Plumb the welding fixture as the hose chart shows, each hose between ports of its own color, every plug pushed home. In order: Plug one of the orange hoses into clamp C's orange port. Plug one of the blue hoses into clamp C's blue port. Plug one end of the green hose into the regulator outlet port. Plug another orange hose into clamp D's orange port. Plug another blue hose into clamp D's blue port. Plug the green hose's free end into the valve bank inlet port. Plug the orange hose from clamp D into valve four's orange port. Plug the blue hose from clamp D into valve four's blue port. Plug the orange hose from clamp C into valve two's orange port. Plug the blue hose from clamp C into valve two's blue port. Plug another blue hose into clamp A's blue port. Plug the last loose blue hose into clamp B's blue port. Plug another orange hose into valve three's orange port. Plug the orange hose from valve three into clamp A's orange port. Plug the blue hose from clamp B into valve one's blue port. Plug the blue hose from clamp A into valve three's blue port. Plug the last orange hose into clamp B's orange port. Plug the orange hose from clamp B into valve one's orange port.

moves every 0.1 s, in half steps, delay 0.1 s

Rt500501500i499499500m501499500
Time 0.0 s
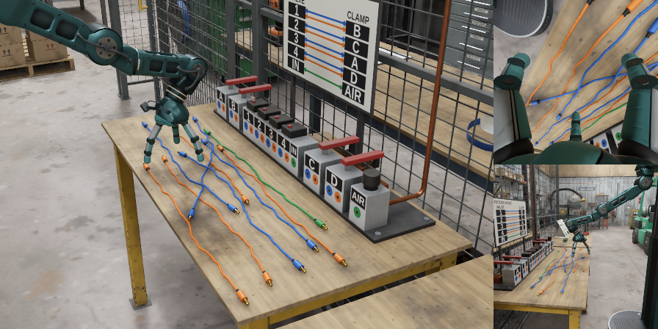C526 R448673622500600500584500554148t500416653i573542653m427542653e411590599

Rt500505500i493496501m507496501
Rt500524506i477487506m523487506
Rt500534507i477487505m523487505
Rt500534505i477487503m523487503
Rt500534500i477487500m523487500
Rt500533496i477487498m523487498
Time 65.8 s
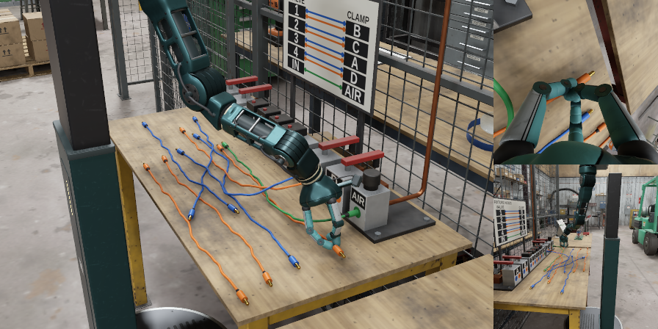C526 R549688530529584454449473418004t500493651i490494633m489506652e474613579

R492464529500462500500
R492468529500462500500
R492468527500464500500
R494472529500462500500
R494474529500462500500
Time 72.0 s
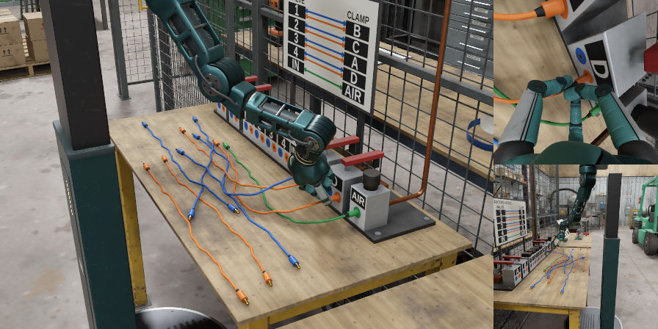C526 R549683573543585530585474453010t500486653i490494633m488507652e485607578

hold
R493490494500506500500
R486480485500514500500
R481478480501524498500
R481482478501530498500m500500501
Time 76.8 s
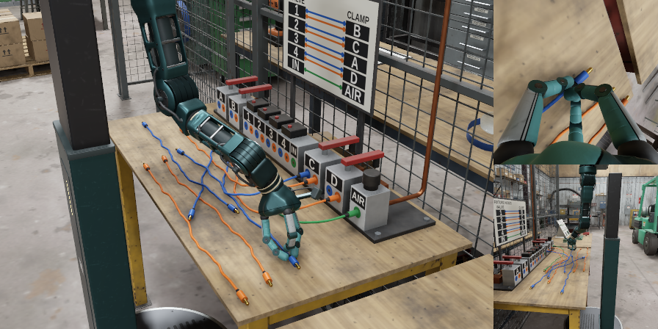C526 R524694526521584449436473428008t500487652i490494633m489507652e457619587

Rt500496502m497502501
Rt500507500m508496497
R498508501t500522489m518490488
hold
Rt500517490m516490489
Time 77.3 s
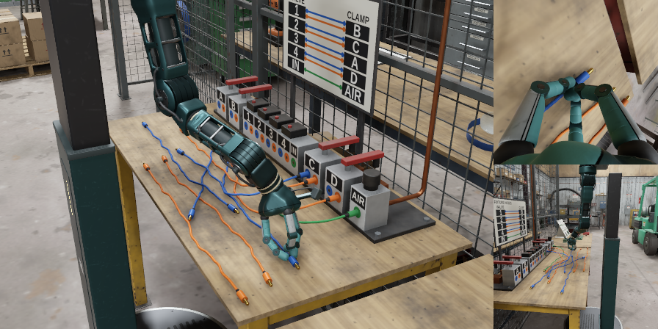C526 R524694526521584450436473428005t500491652i490494633m489506652e457619587

hold
Rt500515491
hold
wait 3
R500488506499496502500
R500470513499488502500
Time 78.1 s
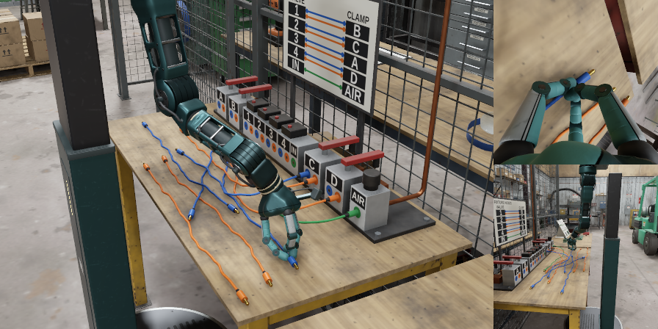C526 R524695526521584450436473428004t500492651i490494633m490506651e457619587

R500458521499480502500
R500456527499472502500
R501458534499468502500
R502460536499466502500
R504464537499464502500
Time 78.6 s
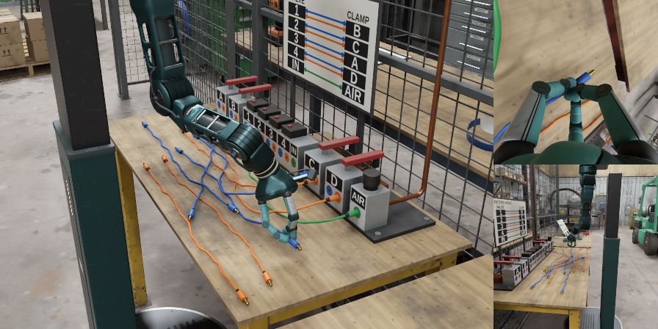C526 R524684532529584454452471417005t500492651i490494633m490506651e453620590

R506468535498464501500
R508474536498464501500
R508478538499464502500
R508482538499464502500
R508486536498464501500
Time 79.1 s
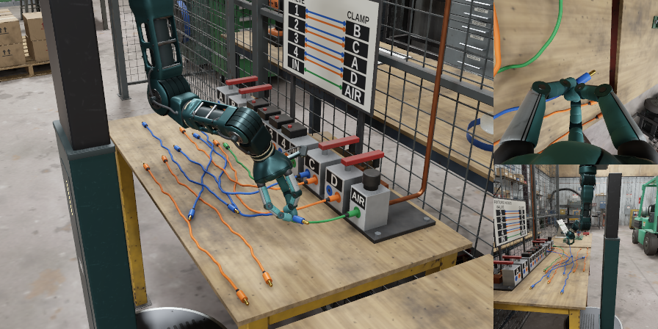C526 R526676542542584465483469406005t500492651i490494633m490506651e452621592

R508490536498464501500
R510494536498464501500
R512496537498464501500
R512496539498464501500
R512496539498464501500
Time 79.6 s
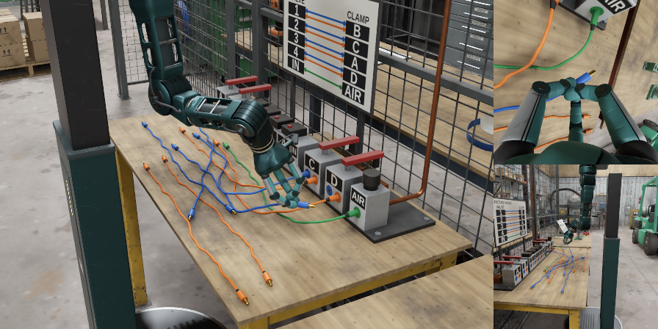C526 R529674553551583479516467407005t500492651i490494633m490506651e453621592

R510498536499464502500
R510502536500464500500
R512504539498464499500
R512508539498464499500
R512512537498464499500
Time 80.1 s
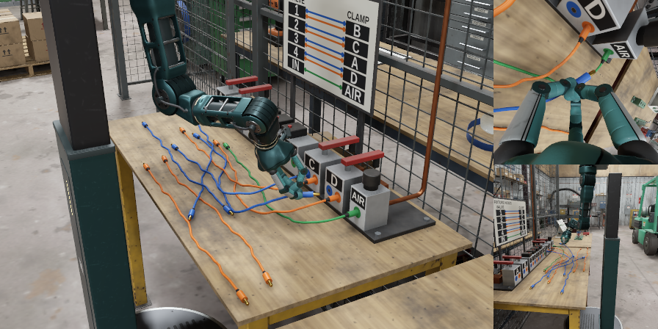C526 R532674564555583495546465418005t500492651i490494633m490506651e455620592

R514516537498464499500
R512520537498466501500
R513524535498468501500
R512524531498472499500
R514522525498476499500
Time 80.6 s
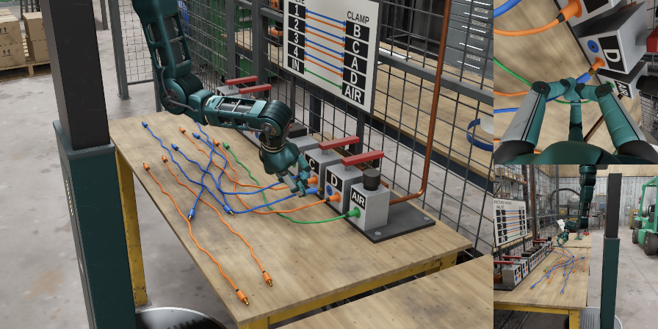C526 R535679574554583511570463438005t500492651i490494633m489506651e460619591

R513520518498482499500
R511516514500490500500
R506510508
R505502504
hold
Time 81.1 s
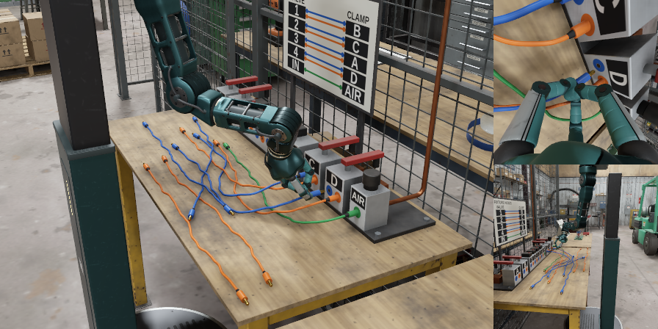C526 R538684579552583518577463449005t500492651i490494633m489506651e464618590

R500500500
hold
hold
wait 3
R508500502497496503500
R513500506494492507500
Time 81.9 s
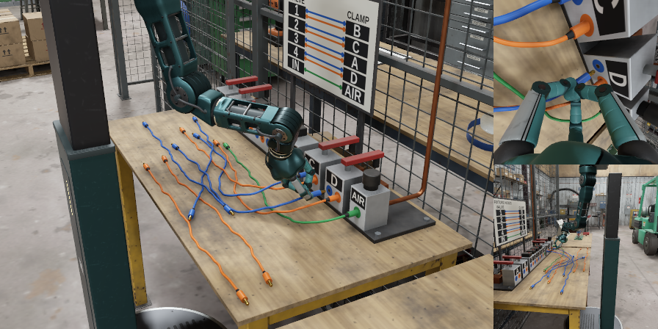C526 R539684579552584518577463449005t500492651i490494633m489506651e464618590

R517500507496494507500
R515500506
R513500506
R513500506
R517498507
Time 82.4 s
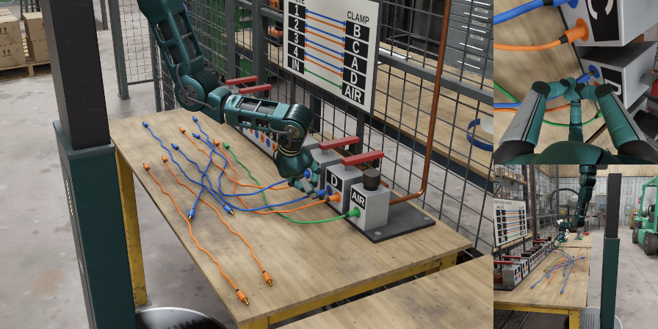C526 R543684581548586517581465452005t500492651i490494633m489506651e469617589

R518496509
R524496511
R526498512
R532496513
R535494516
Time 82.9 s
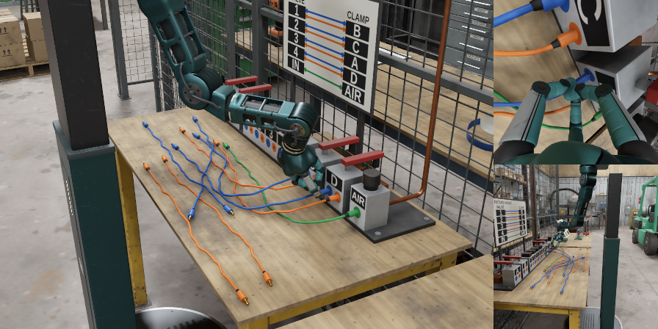C526 R545684582547587517581466452005t500492651i490494633m489506651e472615589

R533494514
R524494511
R517496507
R508498502
R498500499
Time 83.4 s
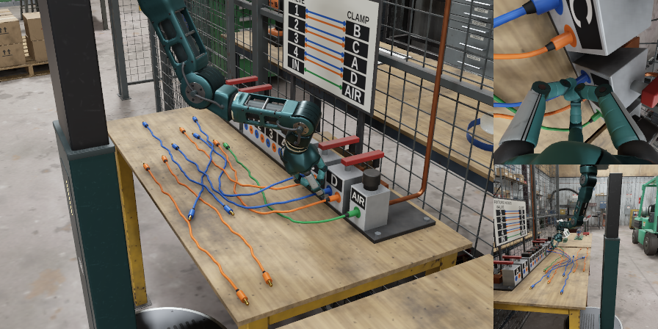C526 R546683583547587517581466452004t500493651i490494633m489506651e474615589

R493500496501498496500
R491500495
hold
R494500498
hold
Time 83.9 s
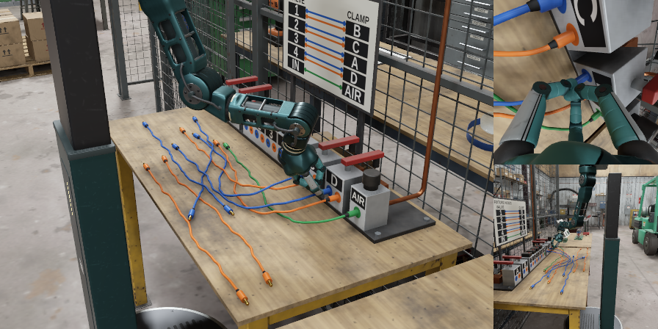C526 R546683582549586518580464453002t500494650i490494633m491505651e472616589

Rt500494501m496502500
Rt500482502m493504499
Rt500483501m490506499
Rt500486501m492504500
Rt500501501m500500502
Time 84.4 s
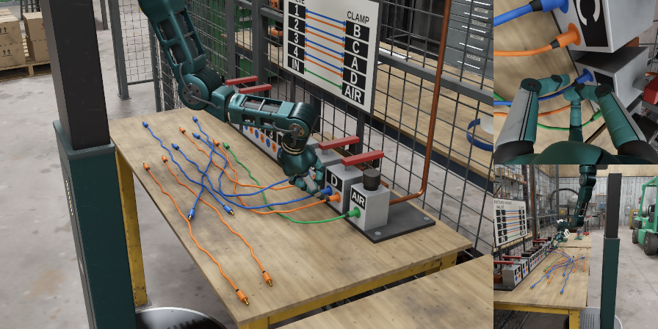C526 R545683582548586518581464453018t500478651i490494633m484509649e471616589

Rt500507501m504498502
Rt500509501m505497502
hold
hold
hold
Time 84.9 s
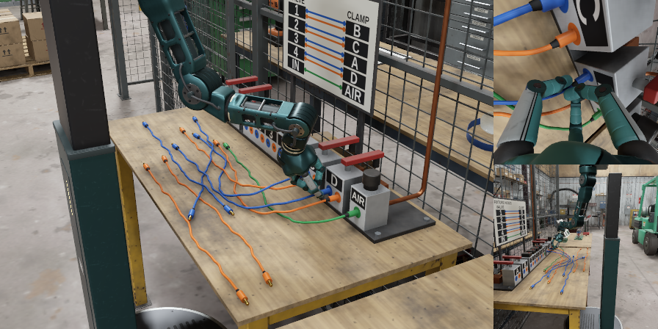C526 R545683582548586518581464453011t500485653i490494633m487507652e471616589

hold
R493484508499500498500
R486468521499500496500
R478462546500500494500
R474464569500498492500
R463476585500492492500
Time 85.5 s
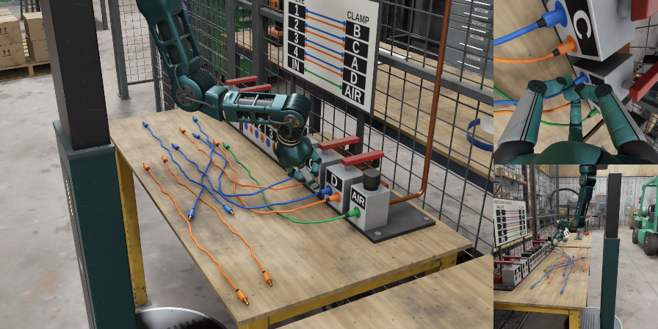C526 R543678587551584517579462453010t500486653i490494633m488507652e466618592

R457490592502486494500
R450500592503480497500
R447504589504476499500
R443502588504474499500
R443500588504472499500
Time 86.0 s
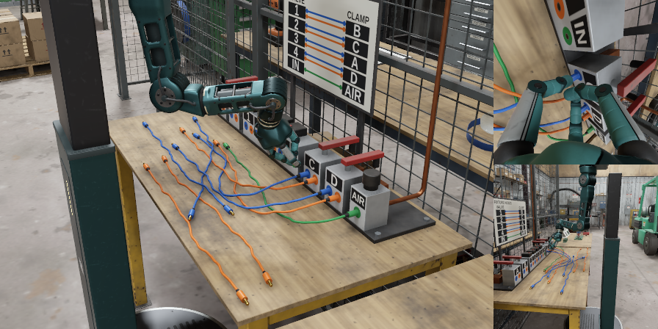C526 R531675611551582525584459464010t500486653i490494633m488507652e450621600

R441500587504470501500
R439498587504468501500
R437496586506468502500
R440496585506466502500
R441496583504464499500
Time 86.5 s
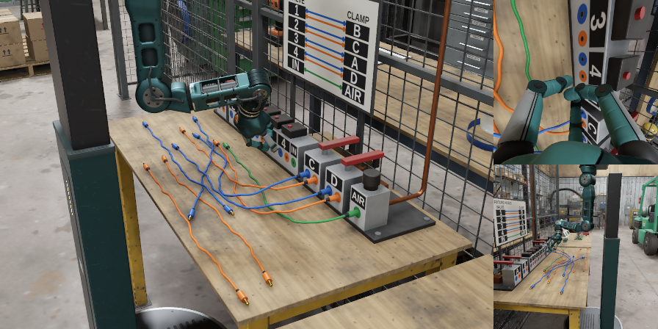C526 R514674635542581541591460487010t500486653i490494633m488507652e440621600

R444496579504462499500
R445498576504462501500
R448500570504462501500
R455506562504462501500
R461514555503462503500
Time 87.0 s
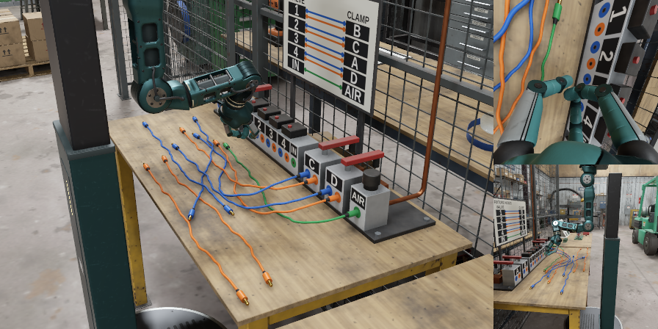C526 R498674657526580555590460517010t500486653i490494633m488507652e440621599

R466522546503462503500
R470528539501464504500
R476532531500468506500
R485532523501470504500
R489530516499476504500
